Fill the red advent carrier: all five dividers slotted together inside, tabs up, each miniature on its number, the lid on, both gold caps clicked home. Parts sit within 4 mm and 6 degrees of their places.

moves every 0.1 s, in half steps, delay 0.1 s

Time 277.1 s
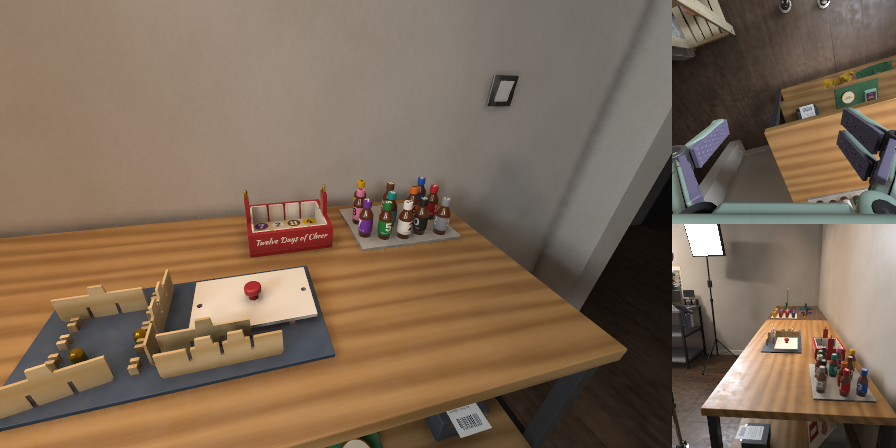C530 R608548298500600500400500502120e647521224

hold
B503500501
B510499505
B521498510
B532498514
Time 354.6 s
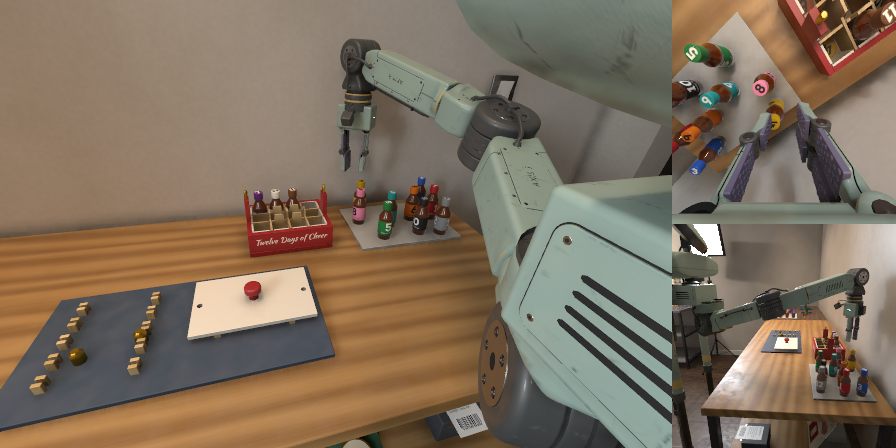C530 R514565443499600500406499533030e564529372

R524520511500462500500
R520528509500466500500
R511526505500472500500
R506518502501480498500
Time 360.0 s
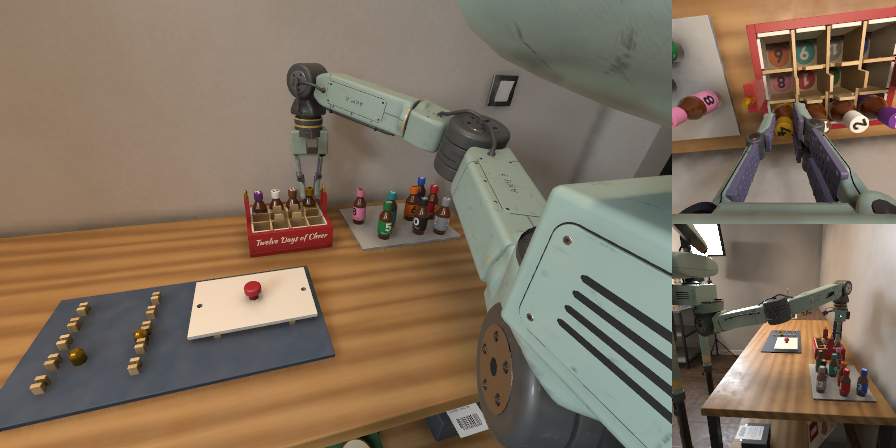C530 R486577428500600499401500483021e556534374

hold
R500486500
R500458500500504500500
R506438499500514500500
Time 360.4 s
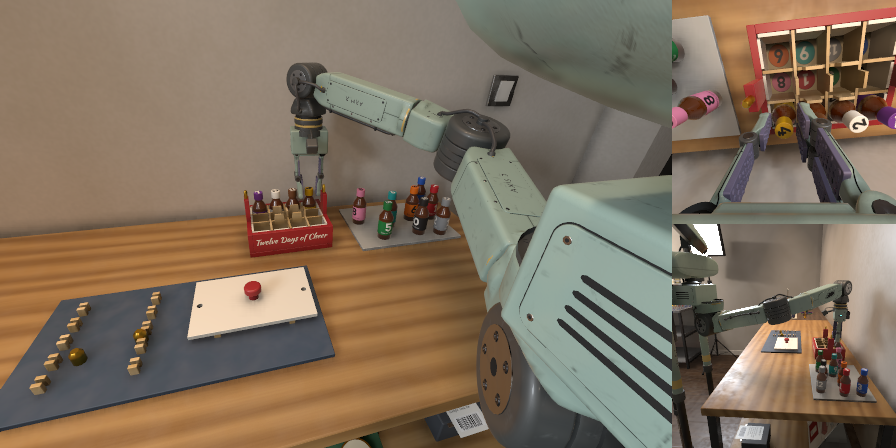C530 R486576428500600499401500483031e556534374

R516434498500526500500
R526448498500534500500
R536468498500536500500
R544486496500536500500
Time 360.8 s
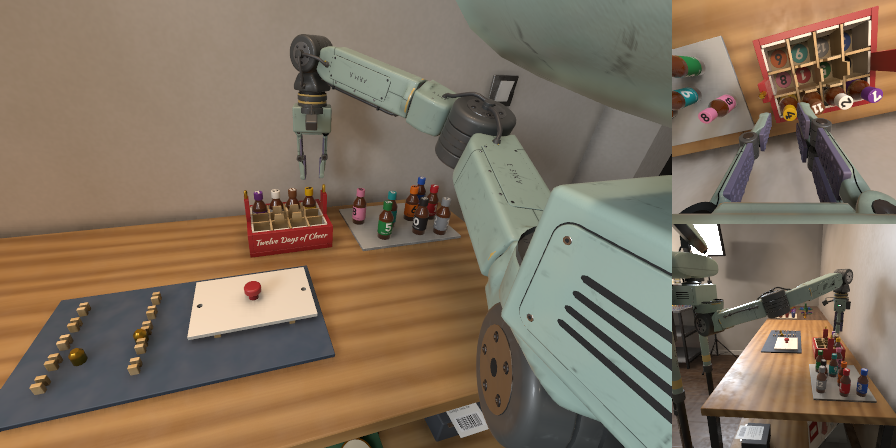C530 R489563427500600500400500500031e556527372

R552500494500536500500
R561506495500536500500
R569510494500538500500
R571512492498536499500
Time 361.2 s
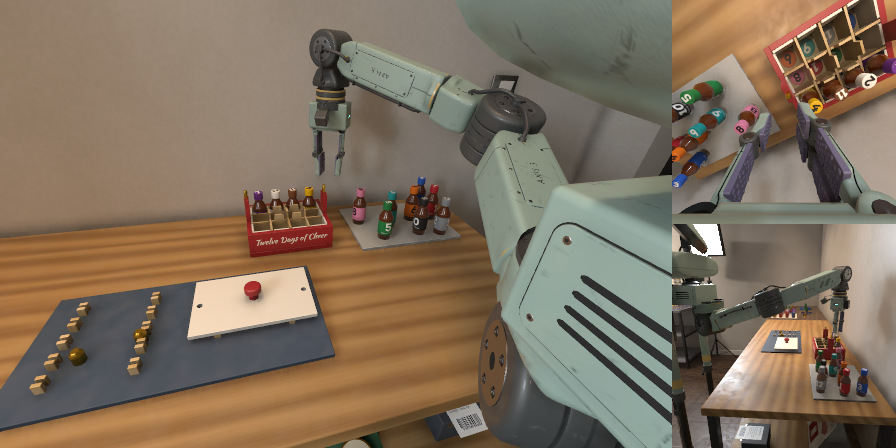C530 R500562426500600500404499526031e566526370

R571512492498536499500
R571510495498536499500
R574510494500538500500
R574510494500536500500
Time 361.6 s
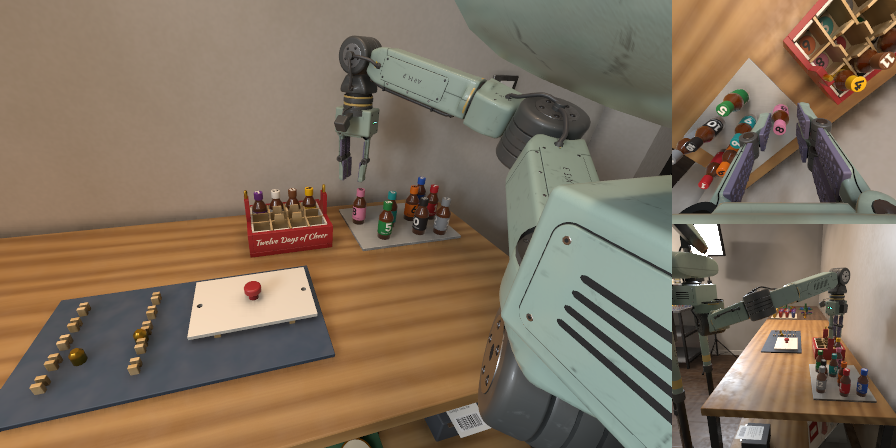C530 R515564425500600500414500551031e580527366

R572512493500536500500
R571512492498536499500
R571510492498536499500
R571510495500536500500
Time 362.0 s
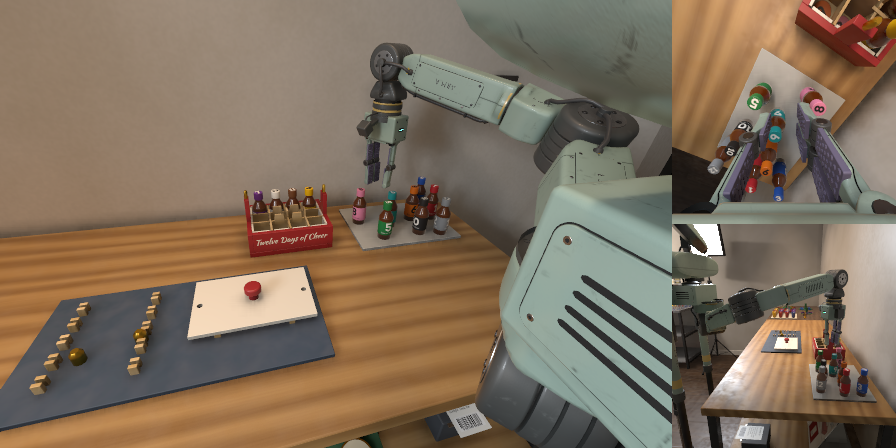C530 R528566424500600501429499570031e592527361

R571510495500536500500
R571510495500536500500
R572510493500538500500
R565510493498532499500
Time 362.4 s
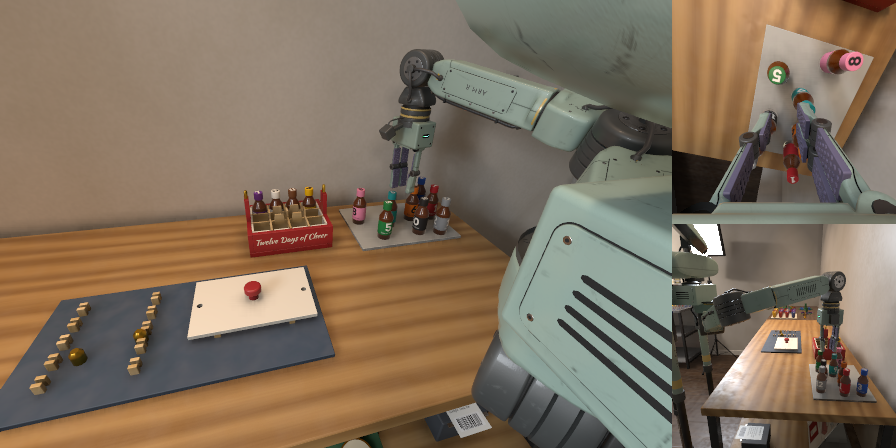C530 R545569422500600501453499588031e602528354

R555508494498528499500
R536506498500518500500
R516502498500508500500
R503500499
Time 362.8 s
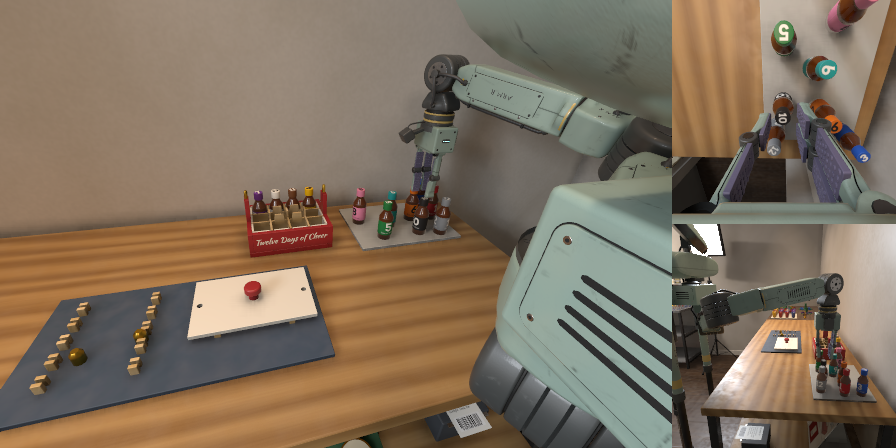C530 R557571421500600500472500596031e608528349

hold
hold
R500514500
R500528500
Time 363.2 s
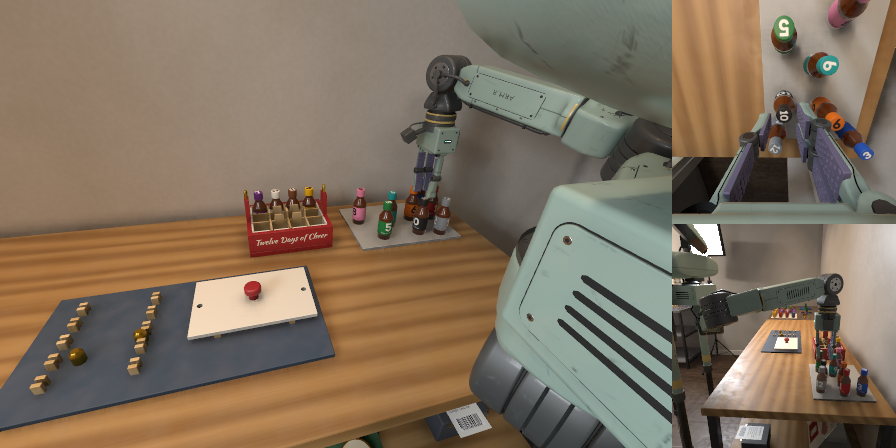C530 R557571421500600500472500596031e608528349

R502534501
R500530500
R500518500
hold
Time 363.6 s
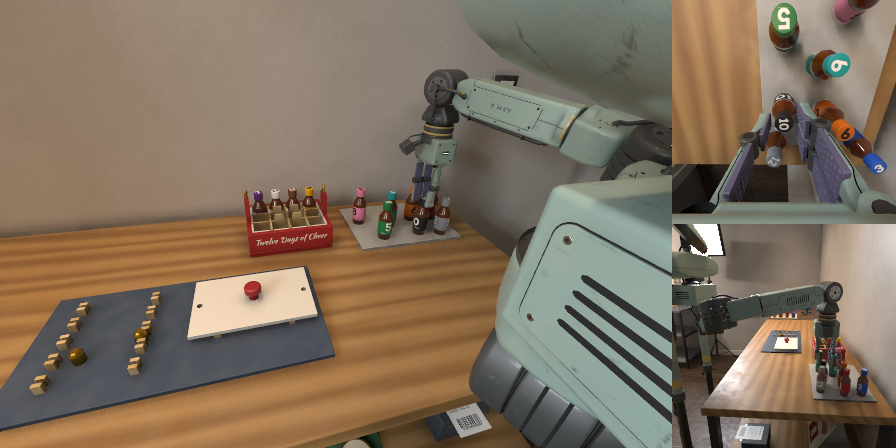C530 R557577421500600500472500596031e609531349

R500500500500502500500
hold
hold
R500500500500500500483
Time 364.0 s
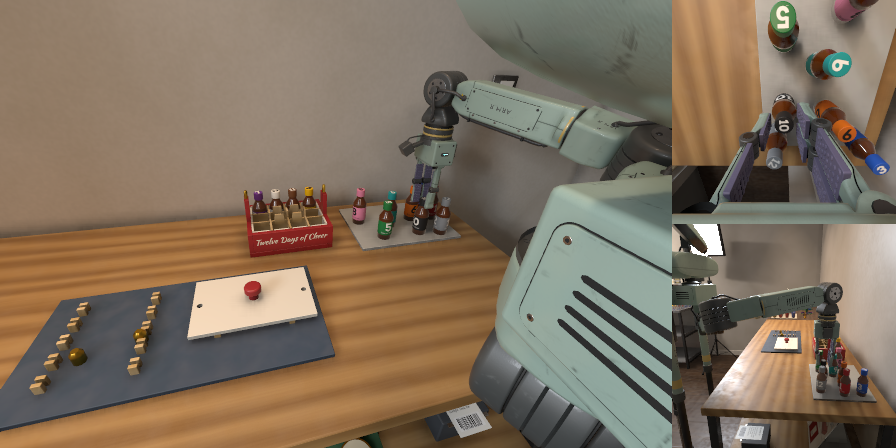C530 R557578421500600500473500596031e609531349

hold
hold
hold
hold
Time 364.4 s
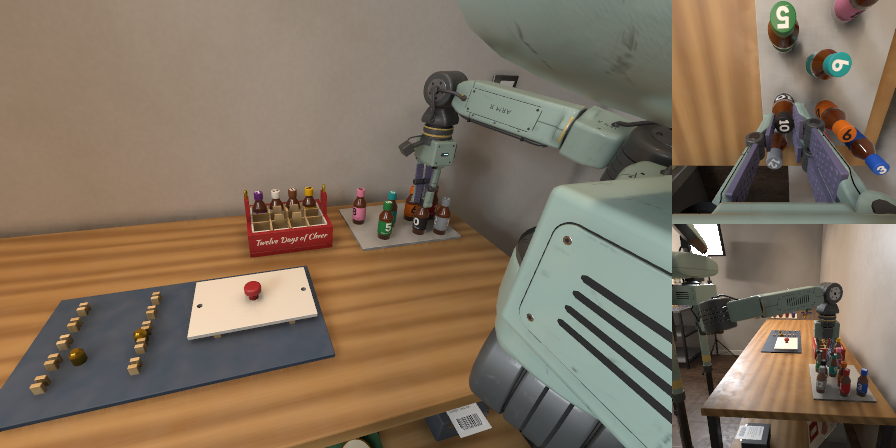C530 R557578421500600500473500596020e609531349

hold
R500494500
R500462500500500500490
R500426500500502500500
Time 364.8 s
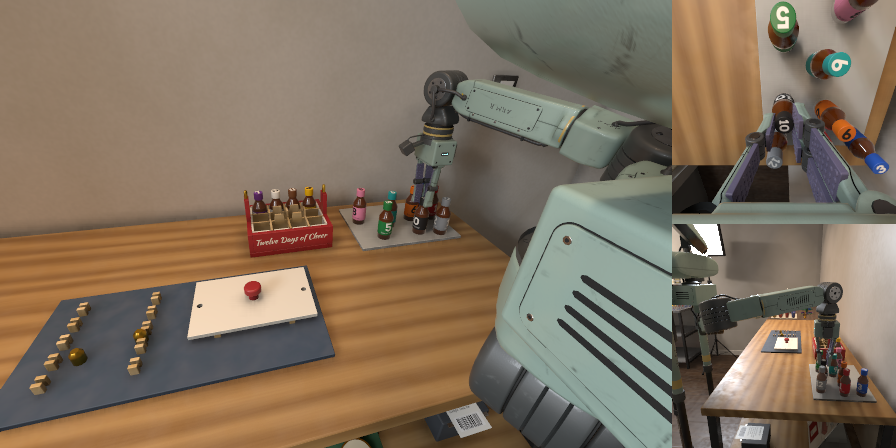C530 R557577421500600500473500596020e609531349

R492400497
R477396494500504500500
R452404492500504500500
R431420487500506500500
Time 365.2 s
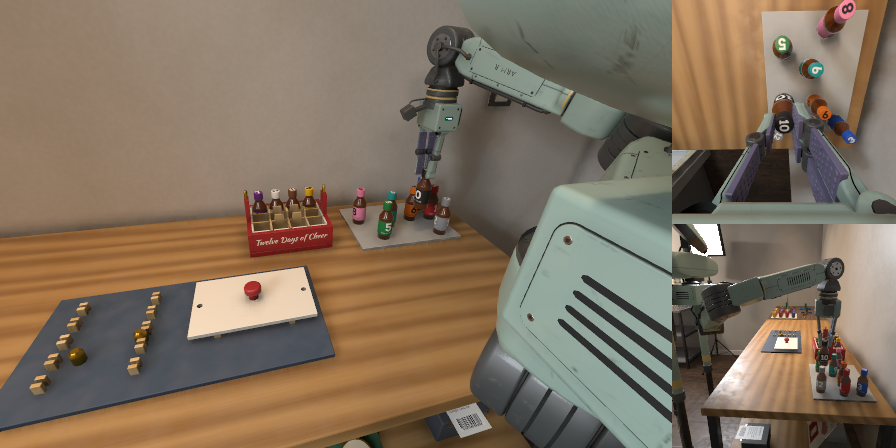C530 R554556421500600500476500597020e605522349

R410444483
R400470480500504500500
R393488480500504500500
R391498479500506500500
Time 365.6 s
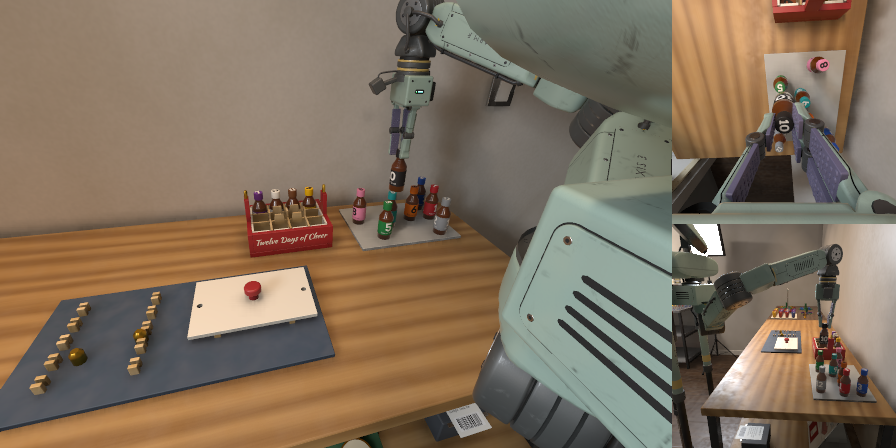C530 R535546417500600500479500598020e594515353

R391500479
R391500482500504500500
R392502485500504500500
R388504487500504500500
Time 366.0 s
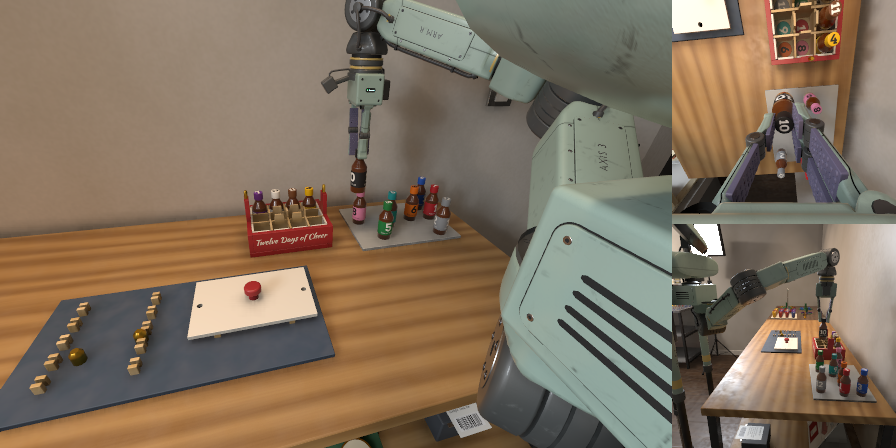C530 R512546413501600500482500598020e581512359

R389504490502504501500
R389502492502504501500
R390504495
R390506498501504503500
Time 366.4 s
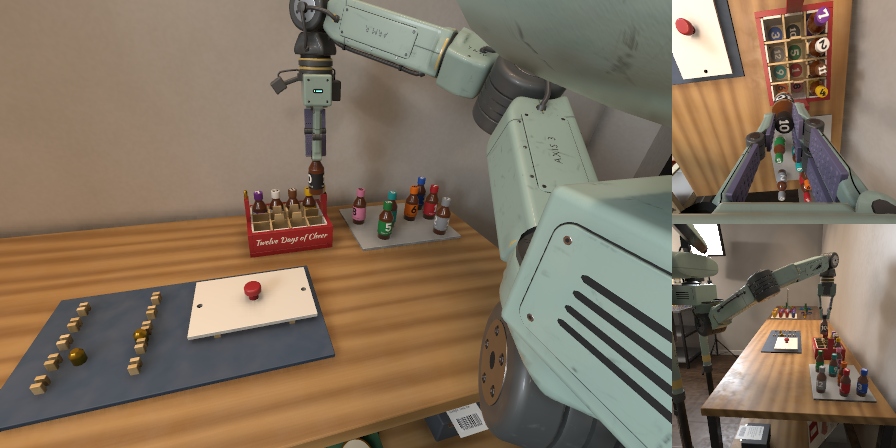C530 R488547411501600500485500599020e564512365

R391506501501504503500
R395506501502504501500
R405506501
R427506501502502501500
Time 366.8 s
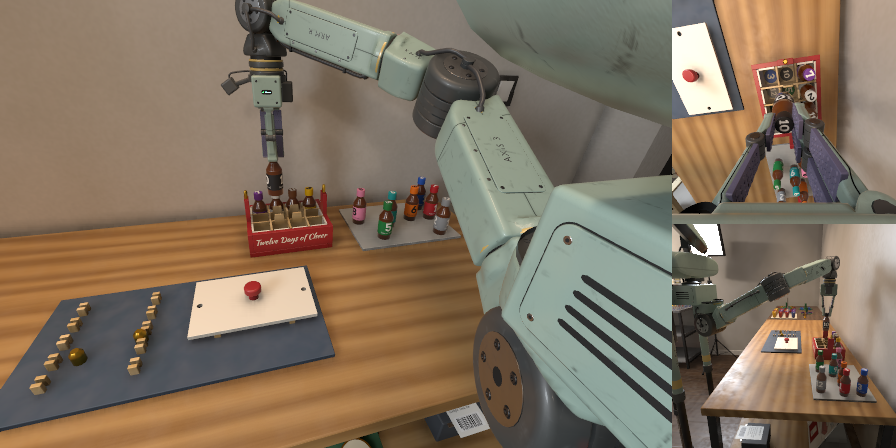C530 R465549411500600500487500599020e542514367

R463502501
R489500502
hold
hold
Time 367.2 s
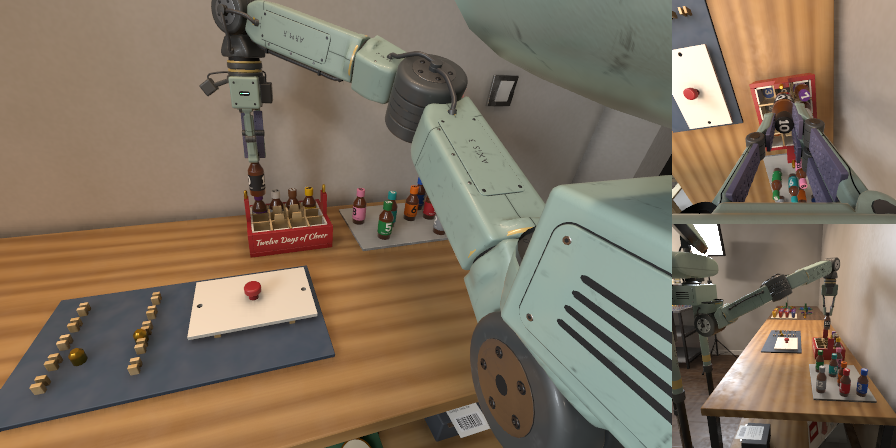C530 R458549411500600500488500599020e532515366

R501516498
R501532498
R502546501
R500548500
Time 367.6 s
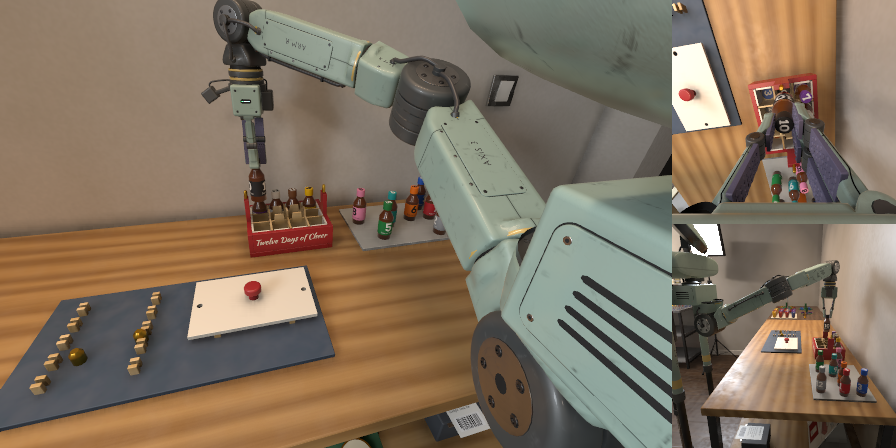C530 R458554411500600500488500599020e533516367

R500542500
R501530498
R500524500
R500522500
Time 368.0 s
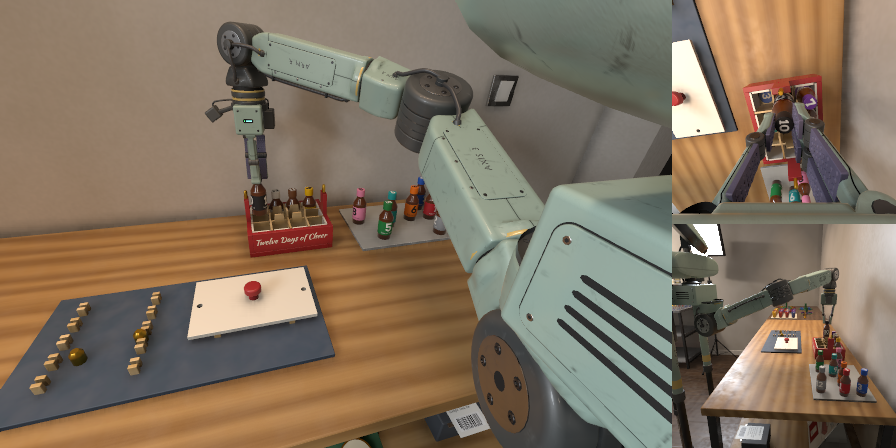C530 R458562411500600500488500599020e536520369

R500524500
R500528500
R500536500
R500542500
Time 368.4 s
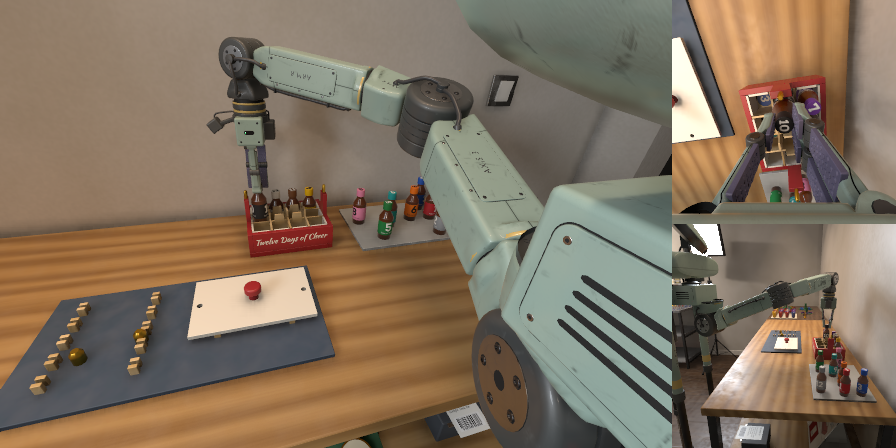C530 R458568411500600500488500599020e537522370

R500544500
R500538500
R500522500
hold
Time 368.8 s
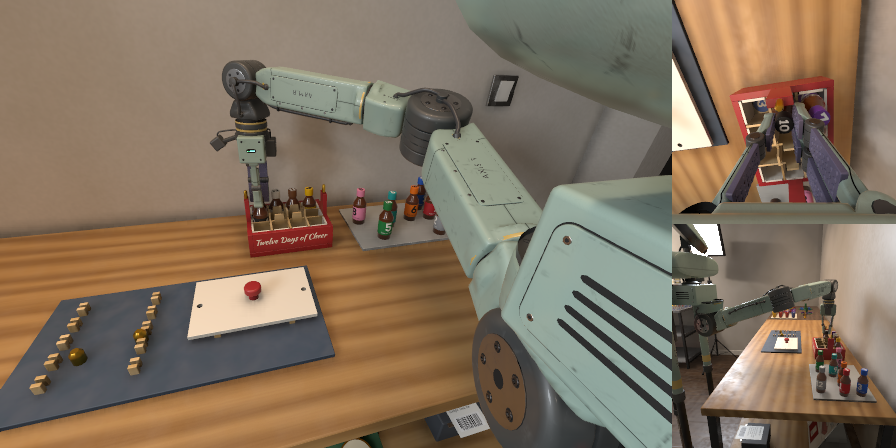C530 R458576411500600500488500599020e539526372

hold
hold
R500500500
R500500500500500500510
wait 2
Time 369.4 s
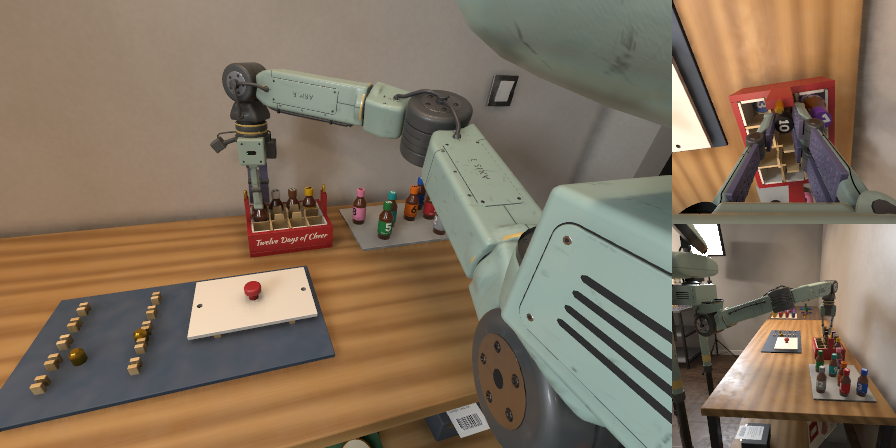C530 R458577411500600500488500599021e539526372

hold
R500484500
R500454500
R521442497
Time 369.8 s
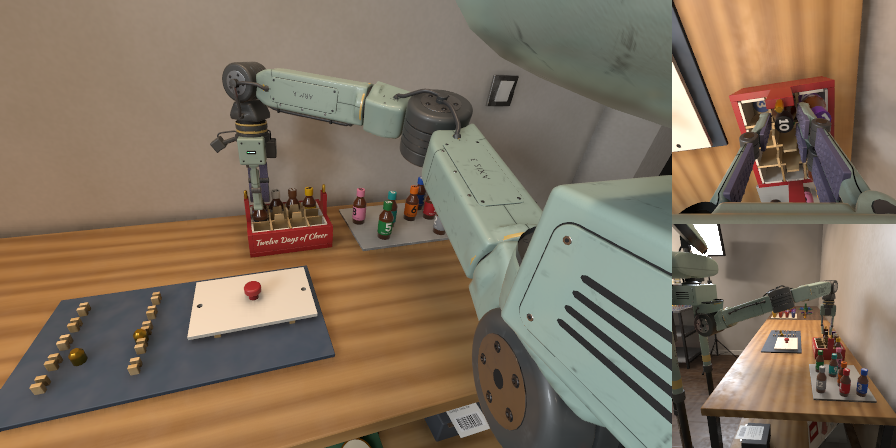C530 R458576411500600500488500599030e539526372

R556454492
R588476492500498500500
R605490491
R610500490498498499500
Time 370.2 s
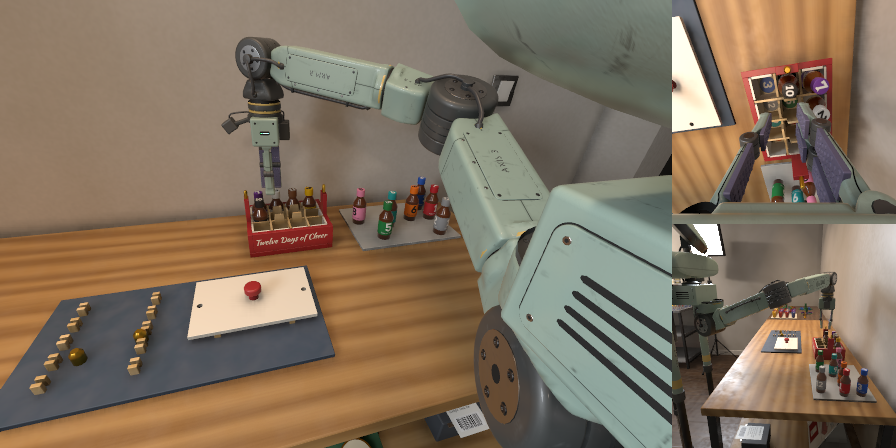C530 R468566410500600501487499599030e549520370

R614504493498498499500
R612506499
R612508506498498499500
R615510513498496499500
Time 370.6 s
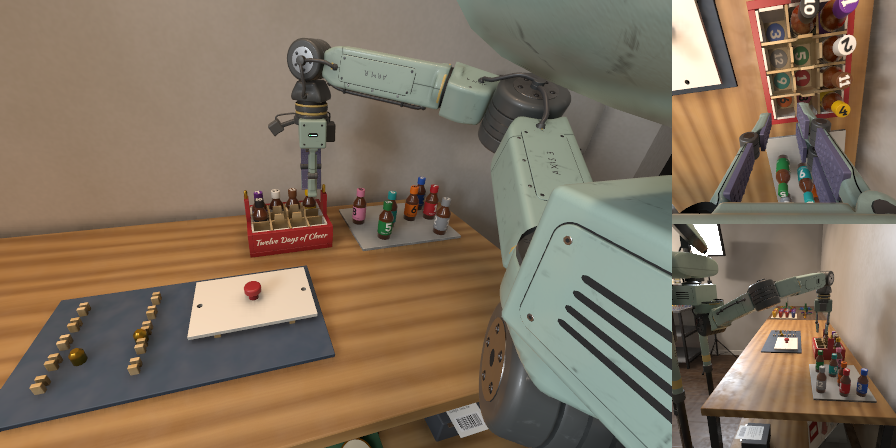C530 R491566408499600501486499599030e571520367

R612512516
R611514518498498499500
R609514518498498499500
R602512516
